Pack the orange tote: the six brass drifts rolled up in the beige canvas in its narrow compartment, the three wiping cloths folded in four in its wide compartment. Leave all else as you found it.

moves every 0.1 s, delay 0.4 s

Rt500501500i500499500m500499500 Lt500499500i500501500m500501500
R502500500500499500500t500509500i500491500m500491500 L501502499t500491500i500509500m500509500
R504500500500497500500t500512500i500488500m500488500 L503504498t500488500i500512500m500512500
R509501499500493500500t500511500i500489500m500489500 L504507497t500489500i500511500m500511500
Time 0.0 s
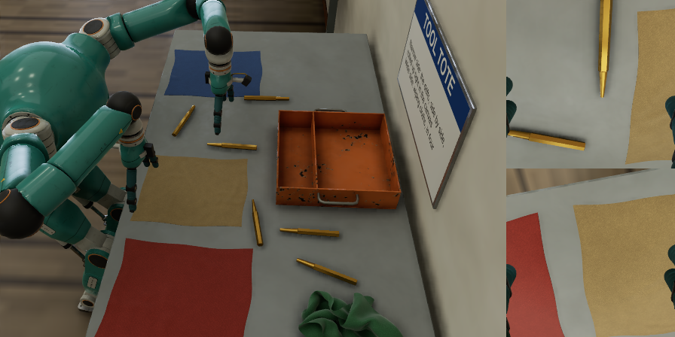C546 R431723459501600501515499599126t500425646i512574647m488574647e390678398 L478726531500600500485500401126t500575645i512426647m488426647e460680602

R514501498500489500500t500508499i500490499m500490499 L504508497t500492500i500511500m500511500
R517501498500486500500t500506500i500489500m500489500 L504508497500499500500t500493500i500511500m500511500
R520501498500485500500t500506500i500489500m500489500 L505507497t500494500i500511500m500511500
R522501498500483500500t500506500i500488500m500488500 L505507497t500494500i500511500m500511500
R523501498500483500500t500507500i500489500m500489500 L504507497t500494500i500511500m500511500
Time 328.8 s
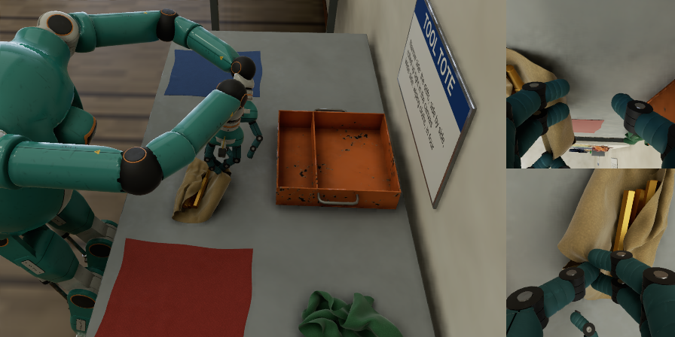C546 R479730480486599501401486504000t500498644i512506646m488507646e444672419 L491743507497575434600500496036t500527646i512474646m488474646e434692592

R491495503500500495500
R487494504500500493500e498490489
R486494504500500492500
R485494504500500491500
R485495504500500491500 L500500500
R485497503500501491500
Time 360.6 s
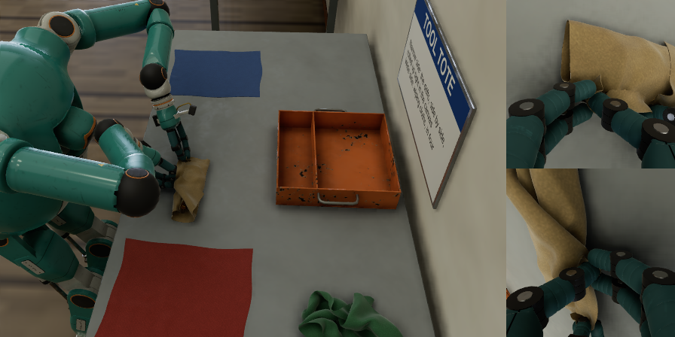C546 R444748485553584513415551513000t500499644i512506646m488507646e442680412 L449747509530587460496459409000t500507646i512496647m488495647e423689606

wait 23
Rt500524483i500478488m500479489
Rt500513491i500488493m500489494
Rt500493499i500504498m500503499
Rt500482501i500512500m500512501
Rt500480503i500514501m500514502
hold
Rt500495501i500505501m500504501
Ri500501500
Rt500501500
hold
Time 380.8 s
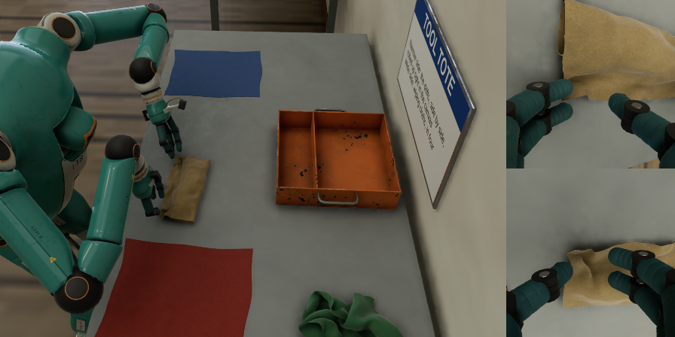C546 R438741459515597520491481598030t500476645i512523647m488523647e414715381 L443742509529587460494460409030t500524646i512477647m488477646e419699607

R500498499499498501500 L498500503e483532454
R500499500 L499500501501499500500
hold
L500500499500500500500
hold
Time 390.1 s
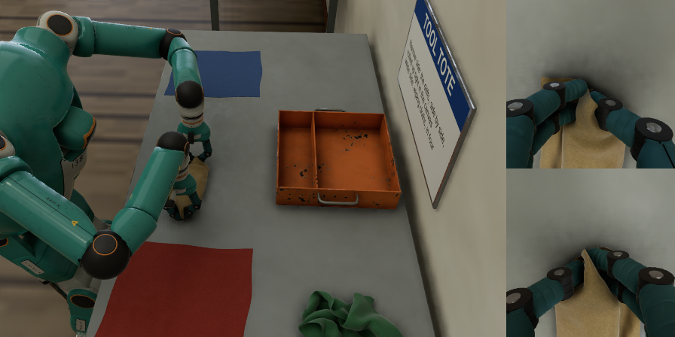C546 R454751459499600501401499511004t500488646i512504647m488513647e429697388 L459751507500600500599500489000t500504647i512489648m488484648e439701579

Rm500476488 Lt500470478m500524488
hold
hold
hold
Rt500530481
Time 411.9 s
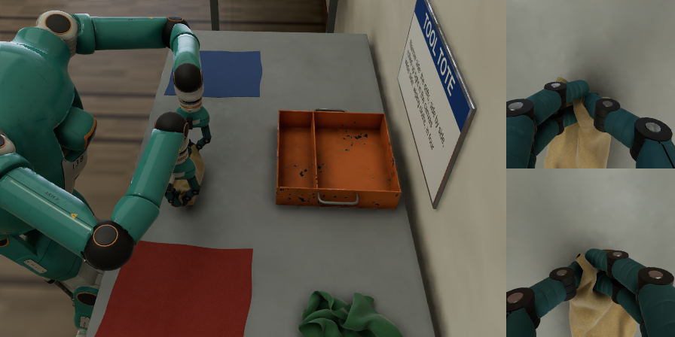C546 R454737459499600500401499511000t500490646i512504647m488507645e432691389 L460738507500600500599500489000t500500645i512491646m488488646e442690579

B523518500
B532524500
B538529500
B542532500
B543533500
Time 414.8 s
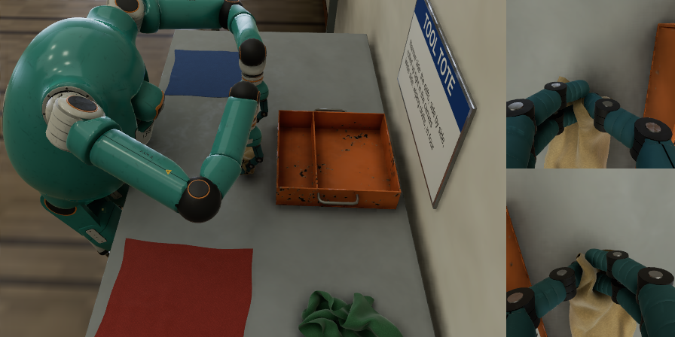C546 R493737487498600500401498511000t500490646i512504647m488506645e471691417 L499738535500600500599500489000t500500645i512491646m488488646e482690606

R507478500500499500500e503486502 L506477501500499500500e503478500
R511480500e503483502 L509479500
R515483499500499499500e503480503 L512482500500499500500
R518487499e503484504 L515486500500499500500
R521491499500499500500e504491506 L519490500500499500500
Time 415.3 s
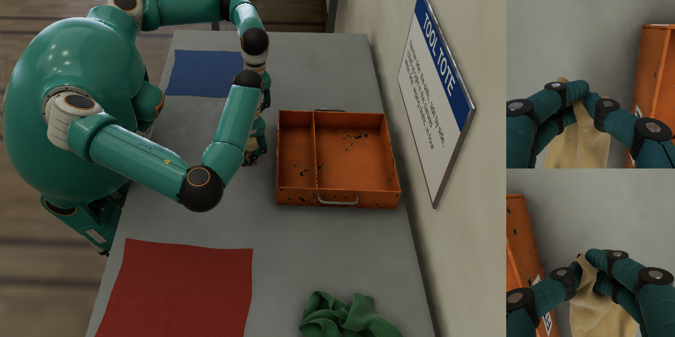C546 R496728487499600500401498510000t500490646i512504647m488506645e473683417 L501728535500600500600500490000t500500645i512491646m488488646e483683606

R523493500500498500500 L521492500500498500500
R525494500 L522494500
R525495499500499499500 L522496499500499499500
R524498499500498499500 L522498499500499499500
R524499499 L522499499
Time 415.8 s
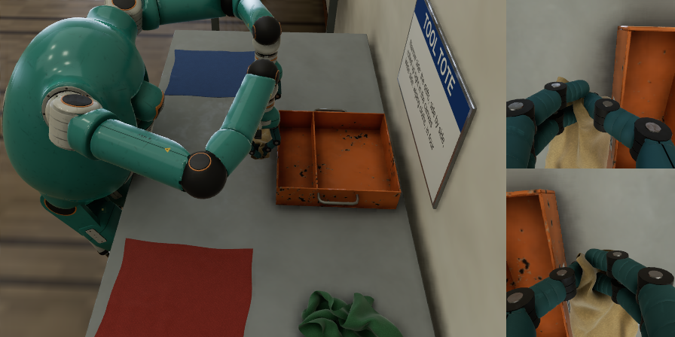C546 R506721487498600500400498508000t500490646i512504647m488506645e475675419 L509721535500600500600500492000t500500645i512491646m488488646e484678604

R523501499500499499500 L522500499500499500500
R522501499500499499500 L520501500500498500500
R519501499 L517502500
R516501499500499499500 L515501500
R514501500 L512500500500499499500
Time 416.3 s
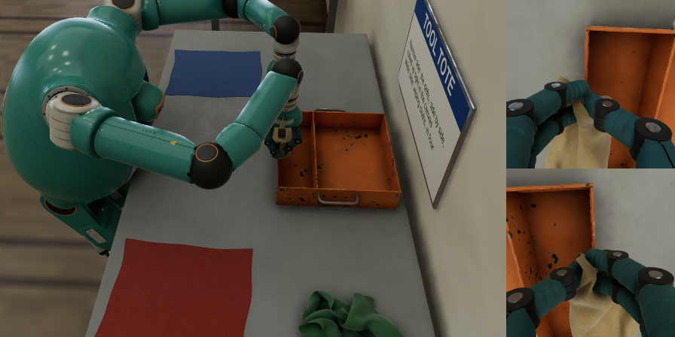C546 R519721486499600500400499505000t500490646i512504647m488506645e477675425 L522721534500600500600500494000t500500644i512491646m488488646e486676599

R512500500 L510500500
R509499499 L508500500
R506499500 L506499500
hold
R500498500 L500498500
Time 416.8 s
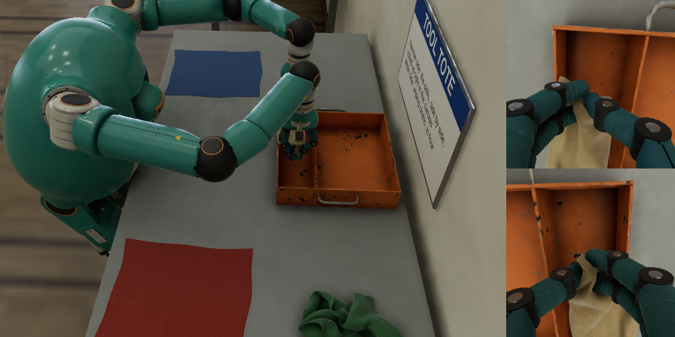C546 R529722486499600500400499503000t500490646i512504647m488506645e480675430 L530722534500600501600500497000t500500644i512491646m488488646e487676594

hold
hold
hold
hold
hold
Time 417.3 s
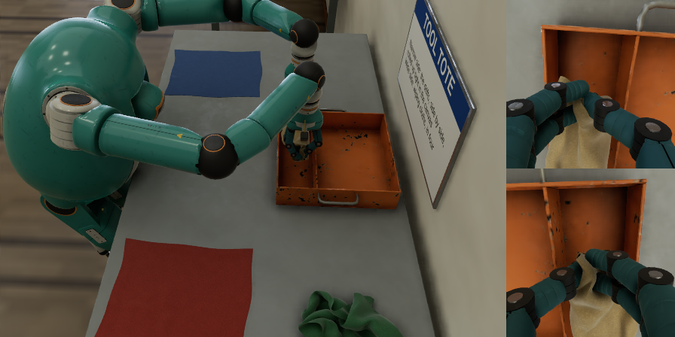C546 R531723486500600500400500503000t500490646i512504647m488506645e480675432 L532723534500600501600500497000t500500644i512491646m488488646e488676592

R499501500 L500501500
R500504500 L501504500
R500508500 L502508500
R500510500 L502510501
R500512500 L502512501
R500512500 L501512500
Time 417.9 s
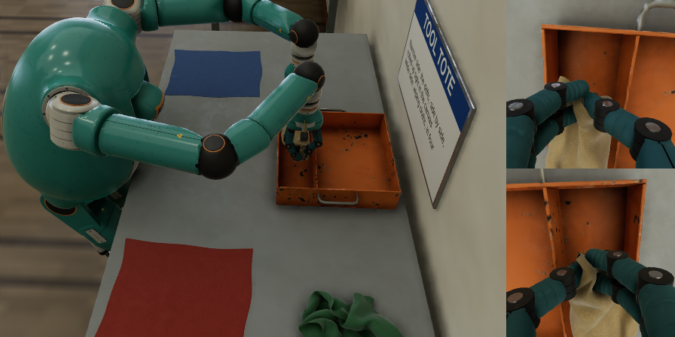C546 R531723486500600500400500503000t500490646i512504647m488506645e480675432 L532723534500600501600500497000t500500644i512491646m488488646e488676592

R500512500 L501512500
R500512500 L500512500
R500512500 L500512500
R499512500e499504499 L499512501
R498511499e499503498 L499511501
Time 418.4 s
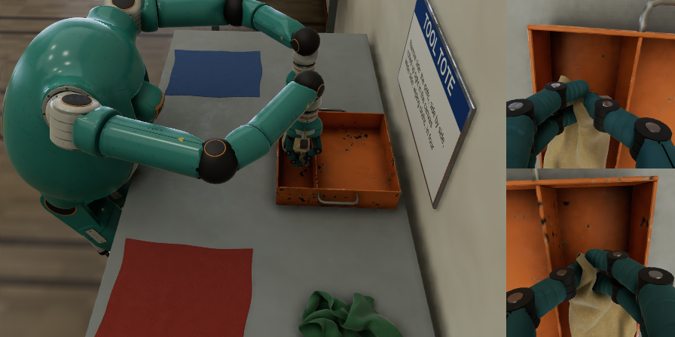C546 R531730486500600500400500504000t500490646i512504647m488506645e480679432 L534730534500600501600500497000t500500644i512491646m488488646e487679592

R497508500e499503498 L497509500499500500500
R494504500e498503495 L493504500
R490499500e497500493 L490499501
R488495500 L489495501
R489493500 L489493501
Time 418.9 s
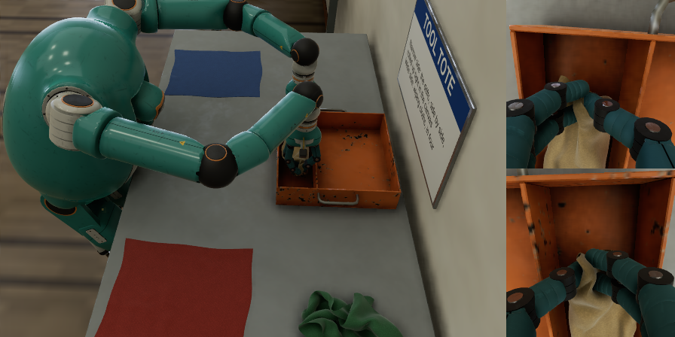C546 R531736486500600500400500503000t500490646i512504647m488506645e480682432 L534736534500600501600500497000t500500644i512491646m488488646e487683592

R492495500 L491494501
R495495500 L494495500
R497496500 L497496500
hold
hold
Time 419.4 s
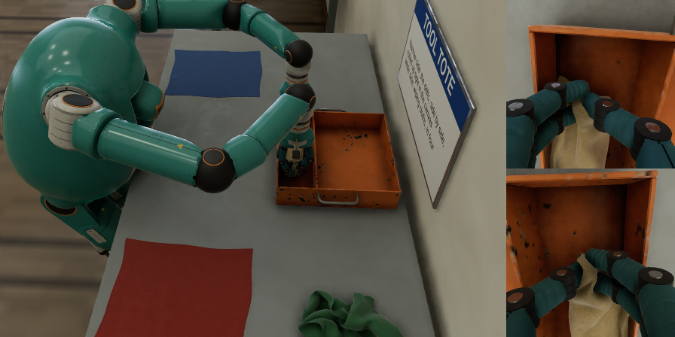C546 R527738486500600500400500503000t500490646i512504647m488506645e479682429 L529738534500600500600500497000t500500644i512491646m488488646e486684595

hold
hold
hold
hold
hold
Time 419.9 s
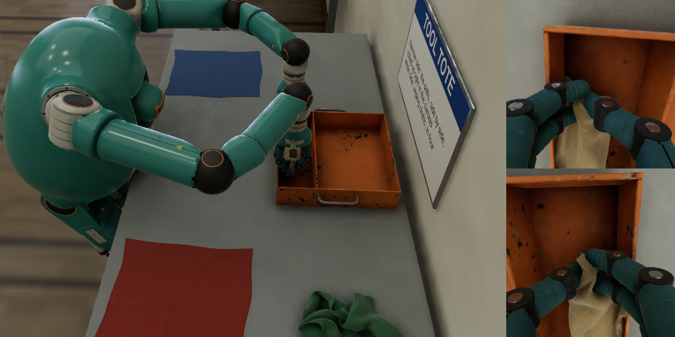C546 R525737486500600500400500503000t500490646i512504647m488506645e478682428 L528737534500600500600500497000t500500644i512491646m488488646e486684596

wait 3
R499500500 L499500500
R499502500 L499503500
R499505500 L500505500
R500505499 L500505501
R500505499 L499506501
R500505500 L499507501
R500506500 L499508501
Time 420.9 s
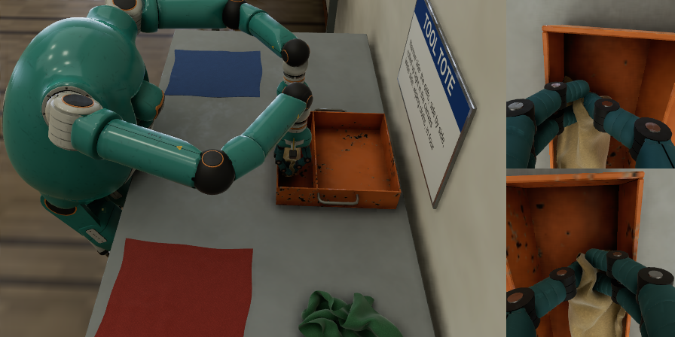C546 R525737486500600500400500503000t500490646i512504647m488506645e478683428 L528737534500600500600500497000t500500644i512491646m488488646e486684596

R500505500 L500507500
R501505500 L500506500
R502506500 L501507500
R503507500 L502507500
R503507500 L503507500
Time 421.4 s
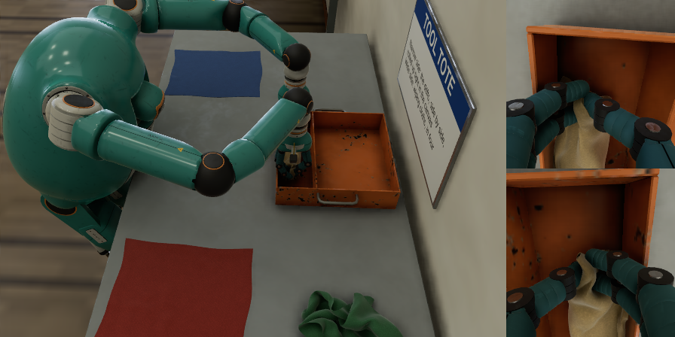C546 R526741486500600500400500504000t500490646i512504647m488506645e478684429 L528741534500600500600500497000t500500645i512491646m488489646e486686596

R504506500 L503506500
R504505500 L504505500
R503505500 L504505500
R503504500 L504504500
hold
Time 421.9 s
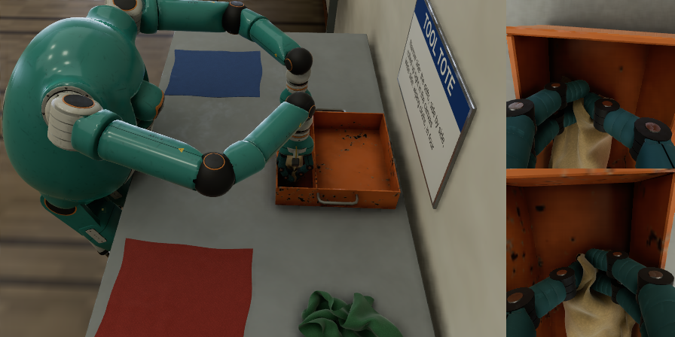C546 R527744486499600500400499504000t500490646i512504647m488506645e478686430 L530744534499600500600501497000t500500644i512491646m488488646e486687594

hold
hold
hold
R502498500 L501497499
R502495500 L502494500
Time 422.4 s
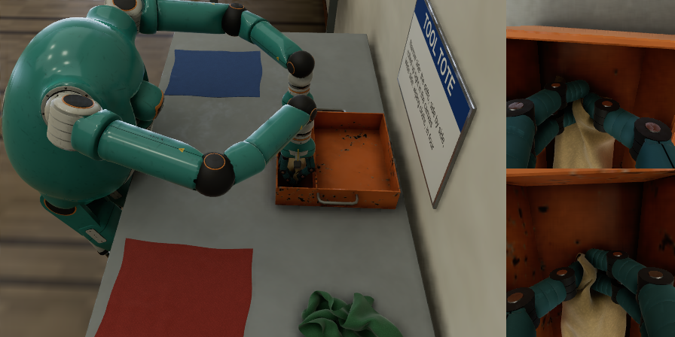C546 R528746486500600500400500503000t500490646i512504647m488506645e478687431 L531746534500600500600500497000t500500644i512491646m488488646e486688593

L502495500
hold
R501499500
hold
R500501500i500476486 L500500500m500522489
R500500500t500522487i500484491m500487493 Lt500482488i500517492m500516493
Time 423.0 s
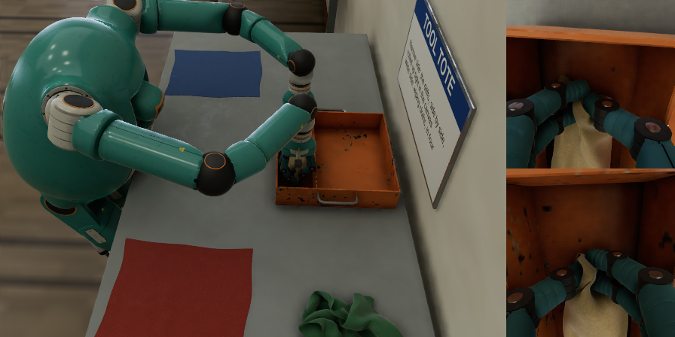C546 R529745486500600500400500503000t500490646i512504647m488506645e479686431 L532745534500600500600500497000t500500644i512491646m488488646e486687593

R500499500t500505496i500500497m500500499 L500499500t500502497i500503497m500504498
Rt500493500i500512500m500510502 Lt500516501i500494500m500496500
Rt500491500i500513500m500511501 Lt500518501i500492500m500494500
Rt500490501i500513501m500511501 Lt500517502i500491501m500493501
Ri500506501m500504501 Lt500507501i500496501m500497501
Ri500502500m500503501 Lt500504501
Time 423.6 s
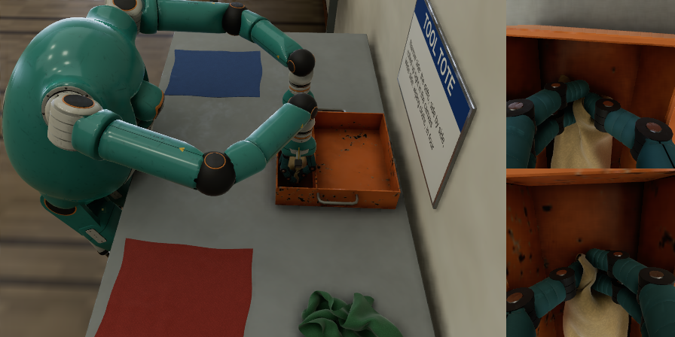C546 R529745486500600500400500503000t500490645i512505646m488507645e479686431 L532745534500600500600500497000t500501644i512491646m488489646e486687593

Rm500503501
R501500497t500495501 L502500503t500503501
R501499494i500502501m500504501 L502499506
R500497491i500502501 L501497509
R500495490t500497501 L500494510t500502500
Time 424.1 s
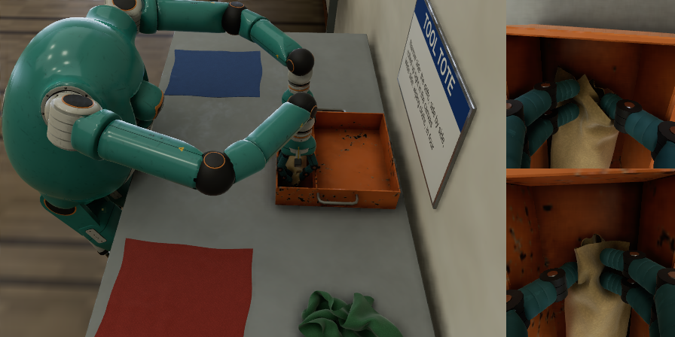C546 R529744486500600500400500504015t500483645i512516646m488515646e479686431 L531744534500600500600500497018t500518645i512483647m488483647e486687593

R500490491i500499500m500501500 L500490509
R500486492t500503499i500497499m500496499 L500486508t500499500
R500483494t500509497i500493498m500492498 L499484506t500498500
R500483496t500503499i500498499m500497499 L499483503
R500483498i500502500m500501500 L500483502
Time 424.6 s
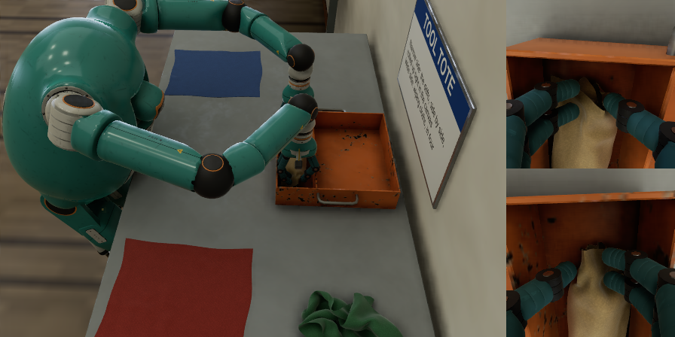C546 R529743482500600500400500504022t500479646i512518647m488519647e478685428 L532742538500600500600500497020t500520646i512483647m488483647e486686596

R500484499500499500500i500504501 L500483502
R500485499t500499501 L500485501
R499487499 L500487501
R500489499 L500489501
R500490499 L500490501
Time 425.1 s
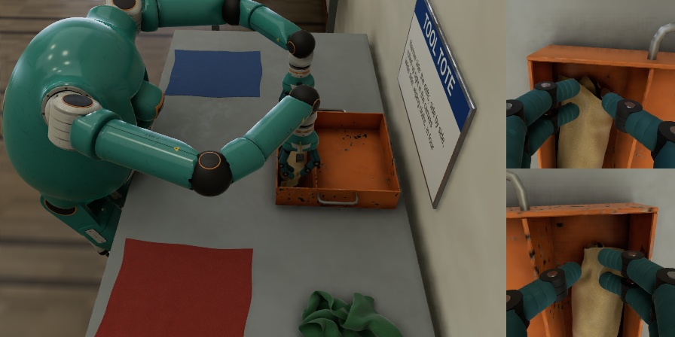C546 R529735480500600500400500504014t500483644i512514646m488515646e477681426 L532735540500600500600500497019t500518646i512483647m488483647e485682599

R500492499 L500492501
R500494500 L500495501
R500497500 L500497500
hold
hold
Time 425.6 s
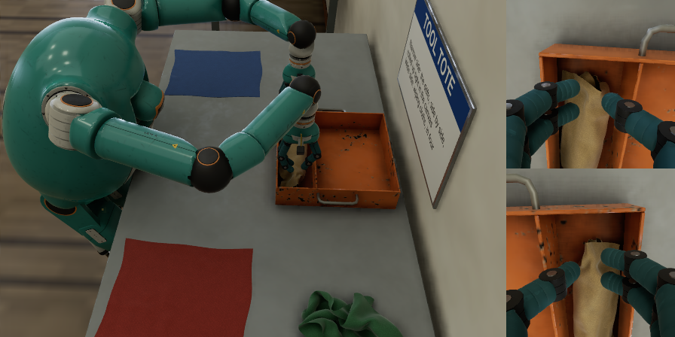C546 R529727480500600500400500503017t500482645i512517647m488516646e478678426 L532727540500600500600500497018t500518646i512483647m488483647e486679599

hold
R501501503501500501500t500505500i500495500m500496500e501497502 L501501497t500494500i500506500m500505500
R502502506502500501500 L502502494498500501500
R503503510504500502500t500505500i500495500m500496500 L502503489496500502500t500494500i500506500m500506500
R503504513505501503500t500505500i500495500m500496500 L503504486495500503500t500494500i500506500m500506500
R504504516505501503500t500505500i500495500m500496500 L503505483495501504500t500494500i500506500m500506500
